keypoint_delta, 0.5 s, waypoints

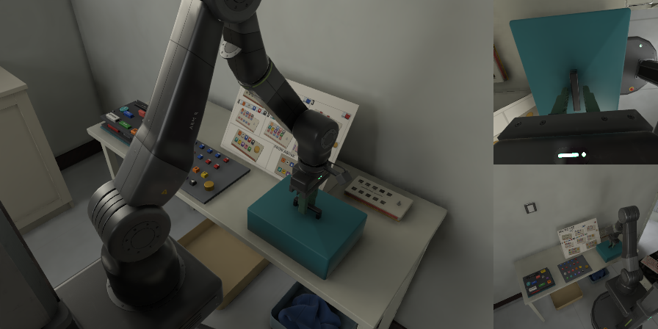R 149 657 659, 0 100 0, -66 0 -75, 28. Base. Camera 759, -1 62 78, 100 1 0

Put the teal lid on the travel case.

R501503501481500478518499520 B500500500
